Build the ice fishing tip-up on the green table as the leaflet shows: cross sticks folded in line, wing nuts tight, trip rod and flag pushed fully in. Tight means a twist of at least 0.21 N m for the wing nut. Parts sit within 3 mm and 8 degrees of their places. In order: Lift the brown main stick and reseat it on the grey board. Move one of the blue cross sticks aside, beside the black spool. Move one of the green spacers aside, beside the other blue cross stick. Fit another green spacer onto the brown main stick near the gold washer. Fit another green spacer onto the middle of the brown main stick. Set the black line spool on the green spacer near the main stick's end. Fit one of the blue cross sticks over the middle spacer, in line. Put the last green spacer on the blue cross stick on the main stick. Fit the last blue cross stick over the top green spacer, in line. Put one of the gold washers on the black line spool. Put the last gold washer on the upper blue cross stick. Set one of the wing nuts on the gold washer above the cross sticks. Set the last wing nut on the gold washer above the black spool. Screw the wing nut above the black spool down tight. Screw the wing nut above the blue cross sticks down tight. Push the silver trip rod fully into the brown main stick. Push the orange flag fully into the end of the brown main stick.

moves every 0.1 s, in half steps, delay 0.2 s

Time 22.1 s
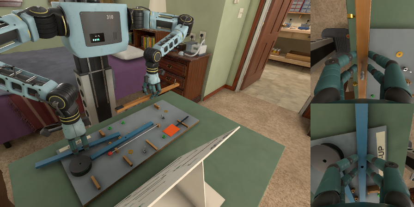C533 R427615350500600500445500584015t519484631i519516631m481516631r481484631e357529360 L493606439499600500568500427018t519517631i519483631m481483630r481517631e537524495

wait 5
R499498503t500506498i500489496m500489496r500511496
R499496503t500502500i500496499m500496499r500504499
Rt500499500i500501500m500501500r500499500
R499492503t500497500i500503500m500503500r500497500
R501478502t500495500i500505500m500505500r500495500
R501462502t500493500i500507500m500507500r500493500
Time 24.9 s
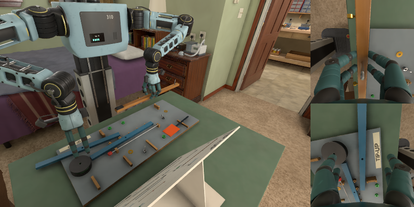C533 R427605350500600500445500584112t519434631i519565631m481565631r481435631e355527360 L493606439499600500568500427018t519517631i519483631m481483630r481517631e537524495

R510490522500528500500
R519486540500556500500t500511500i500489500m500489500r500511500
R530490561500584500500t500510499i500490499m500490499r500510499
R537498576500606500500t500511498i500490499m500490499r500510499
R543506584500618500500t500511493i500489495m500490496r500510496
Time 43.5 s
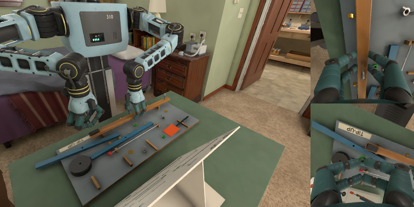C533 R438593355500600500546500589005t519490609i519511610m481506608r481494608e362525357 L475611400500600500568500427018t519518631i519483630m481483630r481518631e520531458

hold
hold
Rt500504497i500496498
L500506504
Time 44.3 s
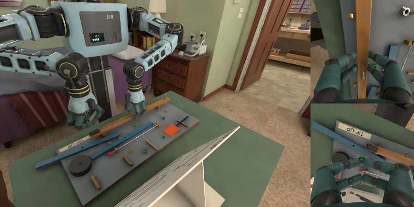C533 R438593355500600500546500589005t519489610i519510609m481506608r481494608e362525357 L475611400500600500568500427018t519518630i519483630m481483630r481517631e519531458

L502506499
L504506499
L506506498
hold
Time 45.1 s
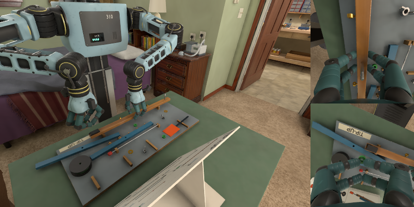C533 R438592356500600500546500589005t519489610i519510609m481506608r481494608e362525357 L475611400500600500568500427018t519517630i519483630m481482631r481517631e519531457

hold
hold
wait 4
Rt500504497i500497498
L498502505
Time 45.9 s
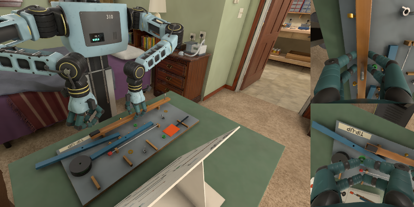C533 R438593355500600500546500589005t519489610i519510609m481506608r481494608e362525357 L475611400500600500568500427018t518517630i519483630m481482631r481517631e519531458

L497502508
L495504508
L493502509
L495502508
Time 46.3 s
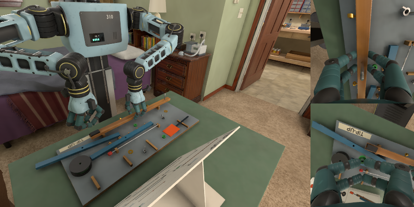C533 R438593355500600500546500589005t519490609i519511609m481506608r481494608e362525357 L475611400500600500568500427018t518518630i519483630m481483631r481517631e519531458

hold
hold
L500500504
L501500502
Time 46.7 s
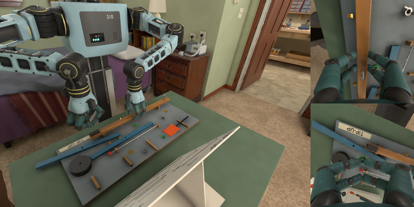C533 R438593355500600500546500589005t519490609i519511609m481506608r481494608e362525357 L475611401500600500568500427018t518518630i519483630m481483630r481517631e520531458

hold
hold
L501500502
hold
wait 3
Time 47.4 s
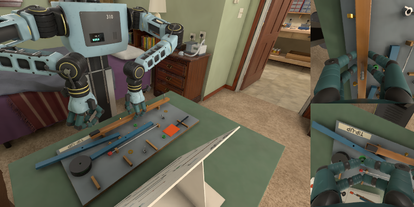C533 R438593355500600500546500589005t519490609i519511609m481506608r481494608e362525357 L475611400500600500568500427018t518518630i519483630m481483631r481517631e519531458

hold
Rt500502498i500495497
hold
Lt500494498i500512495m500511496r500487495
Lt500499500i500502500m500502500r500498500
L501498502t500502500i500498500m500498500r500502500
Lt500504500i500497500m500496500r500504500
L501492502t500505500i500495500m500495500r500506500
L501474502t500505500i500494500m500494500r500506500
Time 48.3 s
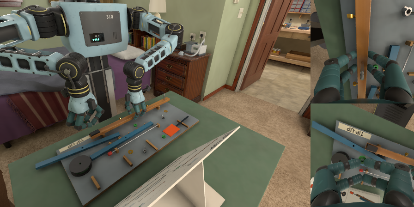C533 R438593355500600500546500589005t519490609i519511609m481506608r481494608e362525357 L475611400500600500568500427021t518519631i519481631m481481631r481519631e519531458

L499456503i500496500m500496500r500504500
L500440504
R505496509500502500500 L502432506
R519490523500508500500 L510430509
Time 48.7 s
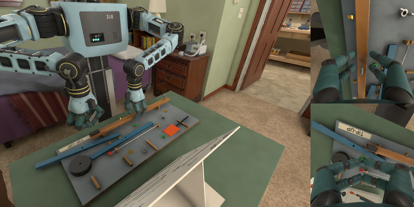C533 R438593355500600500546500589005t519490609i519511609m481506608r481494608e362525357 L475608400500600500568500427032t518524631i519476631m481476631r481524631e520530458

R540488543500518500500e543498488 L527436520
R564488568500530500500 L560448539
R583492584498540501500 L588462558
R594494595498544501500 L608476570
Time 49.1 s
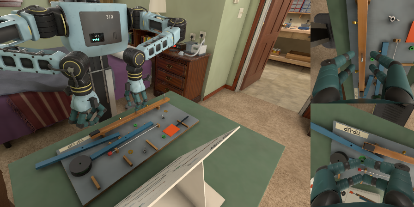C533 R440592358500600500550500587005t519490609i519511609m481506608r481494608e365526356 L476597401500600500568500427033t518525631i519475631m481475631r481525631e523524460

R595498599498546501500 L614484575
R594502601500548500500 L614490576e545480607
R593504599500548500500e621518514 L614492576
R595504599499548498500e623516524 L615496578
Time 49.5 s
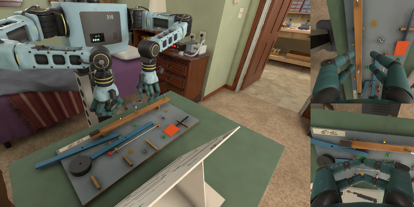C533 R455591372499600499569502573005t519490609i519511609m481506608r481494608e382528354 L492592411499600499568500427033t518525631i519475631m481475631r481525631e532521475

R595504599499548498500e622514535 L617496578
R595508599499548498500t500502499i500495496 L617500578
R593508599499546498500 L614500576
R593510599499546498500 L614504576501498497500
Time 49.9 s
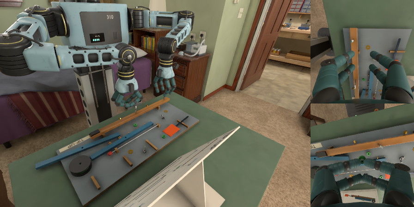C533 R473592390498600499588502548005t519490609i519511609m481506608r481494608e407531360 L514591425499600499568500427033t518525631i519475631m481475631r481525631e538517498

R593510598499546498500 L614504576
R593512598499548498500 L614506576
R592512596499548498500e597508592 L614508575
R592516596499546498500 L612512575
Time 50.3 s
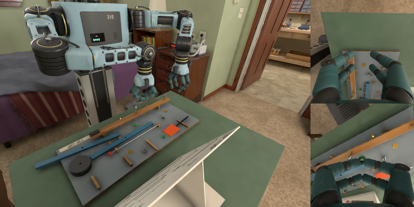C533 R487593405497600499596503526005t519489609i519510609m481506608r481494608e421534368 L531591436499600499569500427033t518525631i519475631m481475631r481525631e538518511

R586518587499542496500 L611516573
R571520574499536496500 L609520574
R550520554499526496500 L600526567
R527514531499516496500 L580532553
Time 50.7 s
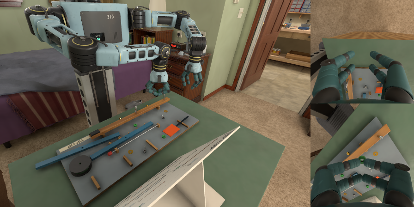C533 R502596420496600499600504500005t519489609i519510609m481506608r481494608e437535384 L550593449499600499569500427033t518525631i519475631m481475631r481525631e535519521

R511506511 L555532537
L529520519
hold
hold
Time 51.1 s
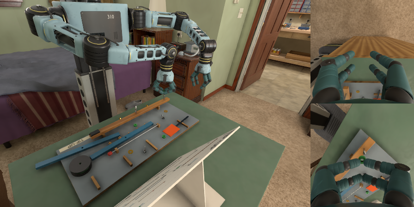C533 R509598428497600498599503488005t519489609i519510609m481506608r481494608e442536394 L565598458499600500569500427033t518525631i519475631m481475631r481525631e534520525

hold
hold
hold
hold
L495498498
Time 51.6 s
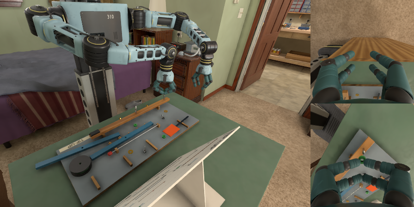C533 R509598427497600498599502488005t519489609i519510609m481506608r481494608e442536394 L567600459500600500569500427033t518525631i519475631m481475631r481525631e534520525

R495500498 L494498496
hold
hold
hold
hold
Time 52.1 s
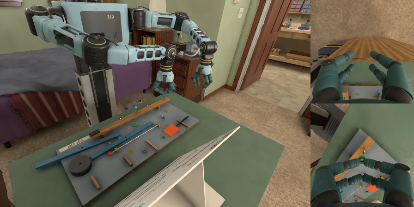C533 R509599427498600498599502488005t519489609i519510609m481506608r481494608e442537393 L566600459500600500569500427033t518525631i519475631m481475631r481525631e534520525

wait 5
R503502507501500504500
R507506512500500506500
R506512515500500506500
R502516510t500503498i500496498
hold
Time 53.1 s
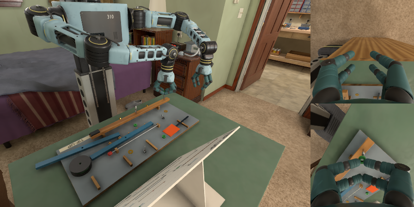C533 R510599428495600499599505488005t519489609i519510609m481506608r481494608e443537395 L566600459500600500569500427033t518525631i519475631m481475631r481525631e534520524

hold
R497500499
hold
hold
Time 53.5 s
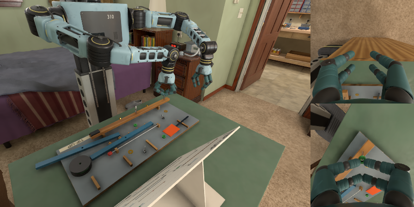C533 R510601429494600499599506488005t519489609i519510609m481506608r481494608e444537398 L566600459500600500569500427033t518525631i519475631m481475631r481525631e534520524

hold
R496500501
R496502500502500499500
R496506500
R497510499
R498518501
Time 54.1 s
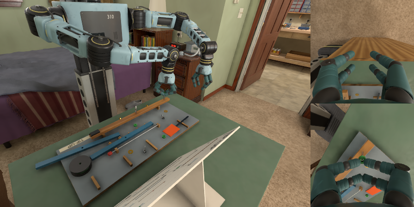C533 R510602429494600499599506488005t519489609i519510609m481506608r481494608e444537398 L566600459500600500569500427033t518525631i519475631m481475631r481525631e534520524

R498526501
R496532501
R496534500
R496534500
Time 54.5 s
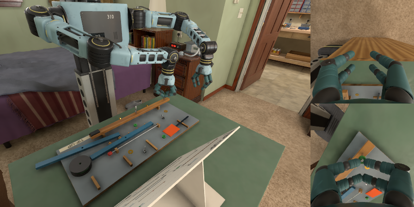C533 R510604429494600499599506488005t519489609i519510609m481506608r481494608e444539399 L566600459500600500569500427033t518525631i519475631m481475631r481525631e534520524

R496532500
R498522501
hold
hold
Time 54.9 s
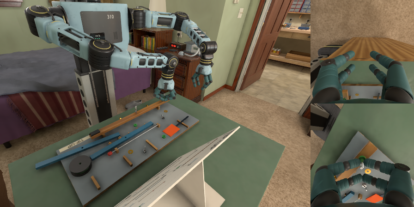C533 R510610429494600500599506488005t519489609i519510609m481506608r481494608e443541401 L566600459500600500569500427033t518525631i519475631m481475631r481525631e534520524

hold
Ri500497498 Lt500496500i500504500m500504500r500496500
R496498500t500501500i500499500m500499500r500501500 Lt500495499i500509498m500510498r500490498
R496496500t500499500i500501500m500501500r500499500 Lt500497500i500503500m500504500r500497500
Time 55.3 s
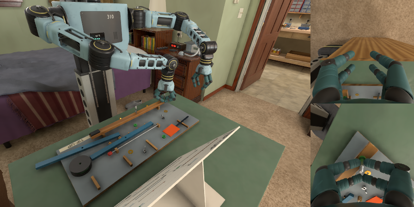C533 R510612429494600500599506488005t519489609i519510609m481506608r481494608e443542401 L566600459500600500569500427033t518525631i519475631m481475631r481525631e534520524

R496492501t500496500i500504500m500503500r500497500 Lt500492498i500513496m500513496r500486496
R498478501t500494500i500506500m500505500r500495500 Lt500502501i500499501m500499501r500501501
R498460501t500492500i500508500m500511500r500489500 Lt500502501i500497501m500497501r500503501
R497442499m500510501r500490501e504470483 Li500494502
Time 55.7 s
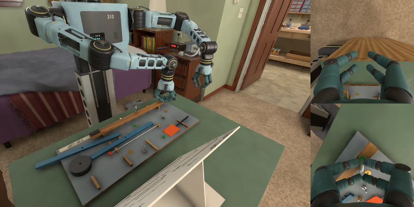C533 R510611429494600500599506488009t519487609i519512609m481508608r481492608e443542401 L566600459500600500569500427017t518518630i519484629m481484629r481515630e534520524

R495432493500502500500
R492444462497520499500
R487464426497542499500m500502500r500498500
R484488391497562499500
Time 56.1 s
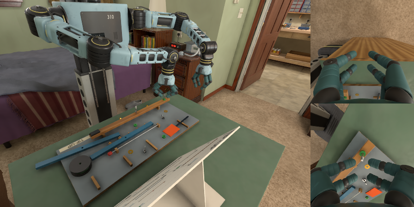C533 R510602429495600499599505487022t519480609i519519609m481518609r481482609e444538398 L566600459500600500569500427025t518521631i519480631m481480631r481520631e534521524

R481506370497574497500
R480516362499580496500
R479524360497580497500
R479528360497580497500
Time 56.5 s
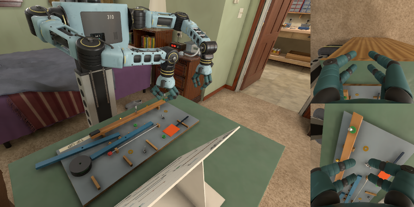C533 R508600411496600499589503454023t519480609i519519609m481519609r481481609e439537388 L566600459500600500569500427026t518521631i519480631m481480631r481521631e534521525

R479530360497580497500e464506462
R479534360499580496500e469506469
R481536366498578494500e476506477
R483538387499566496500
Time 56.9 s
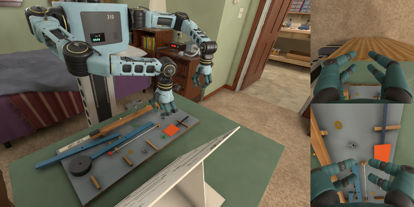C533 R506605388497600500559502419023t519480609i519519609m481520609r481481609e432539379 L566600459500600500569500427026t518521631i519479631m481480631r481521631e534521525

R486536413499550496500
R489526449499530498500
hold
R495504493497504499500
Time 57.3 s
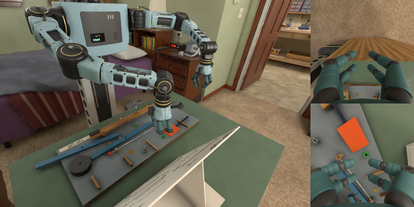C533 R503611370499600501526501403023t519480609i519519609m481520609r481481609e429540377 L566600459500600500569500427026t518521631i519479631m481480631r481521631e534521525

hold
R498498501
hold
hold
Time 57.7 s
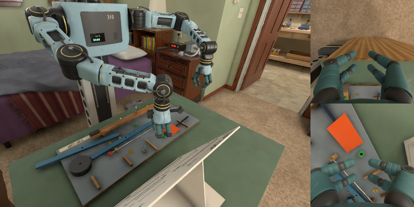C533 R503612368499600500522500403023t519480609i519519609m481520609r481481609e428541377 L566600459500600500569500427026t518521631i519479631m481480631r481521631e534521525

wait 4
R497514503
R496526506
R496534506
R495530504
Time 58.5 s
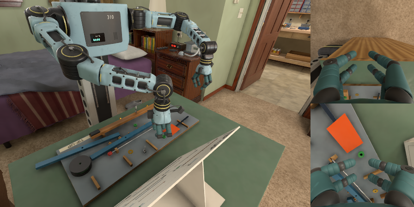C533 R503613368500600500523500403023t519480609i519519609m481520609r481481609e429541377 L566600459500600500569500427026t518521631i519479631m481480631r481521631e534521525

R496528501
R496522500
R496516501
hold
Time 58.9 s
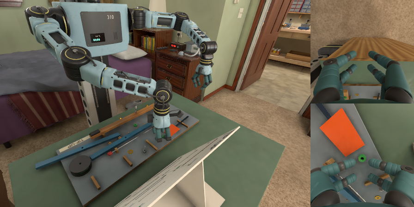C533 R503619368499600500522500403023t519480609i519519609m481520609r481481609e430543379 L566600459500600500569500427026t518521631i519479631m481480631r481521631e534521525

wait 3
R497498499
Rt500505500i500495500m500495500r500505500
hold
Rt500505500i500495500m500495500r500505500
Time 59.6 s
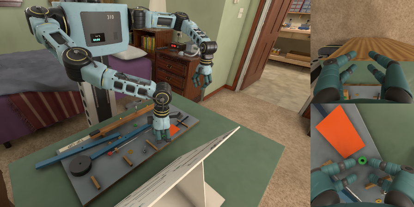C533 R503620368500600500523500403023t519480609i519519609m481520609r481481609e430544380 L566600459500600500569500427026t518521631i519479631m481480631r481521631e534521525

Rt500505500i500495500m500495500r500505500
Rt500505500i500495500m500495500r500505500
Rt500505500i500495500m500495500r500505500
Rt500500499i500501500m500495500r500505500
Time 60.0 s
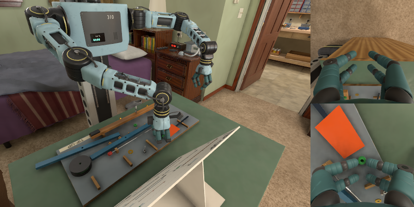C533 R503620368500600500523500403011t519486609i519514609m481514609r481486609e430544380 L566600459500600500569500427026t518521631i519479631m481480631r481521631e534521525

Rm500495500r500505500
Ri500501500m500495500r500505500
R496500501t500501500i500499500m500500499r500500499
Rt500503499i500496498m500499498r500501498
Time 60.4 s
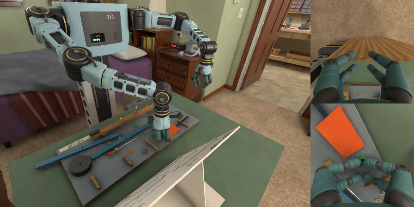C533 R503620368500600500523500403007t519489609i519512609m481508609r481492609e430544380 L566600459500600500569500427026t518521631i519479631m481480631r481521631e534521525

Ri500495497m500498497r500502497
hold
Rt500502499i500496498
R496496501
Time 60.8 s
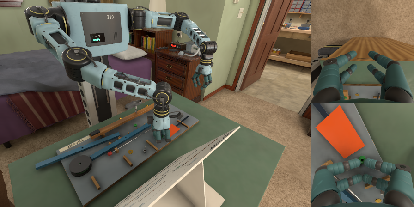C533 R503620368500600500523500403006t519489608i519511608m481507608r481493608e430544380 L566600459500600500569500427026t518521631i519479631m481480631r481521631e534521525

R496490501
R496482501
R496476500
R496472500
R493462503
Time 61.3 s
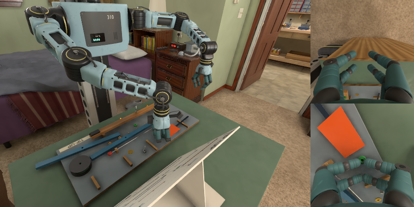C533 R503619368500600500522500403005t519489608i519511608m481507607r481493607e430544379 L566600459500600500569500427026t518521631i519479631m481480631r481521631e534521525

R488450509
R469434525
R448428543e445480446
R426432560e433482442
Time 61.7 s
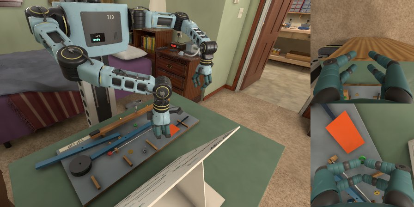C533 R503613369500600500523500403005t519489608i519511608m481507607r481493607e427542376 L566600459500600500569500427026t518521631i519479631m481480631r481521631e534521525

R414444571
R406458578
R403468582
R403478584
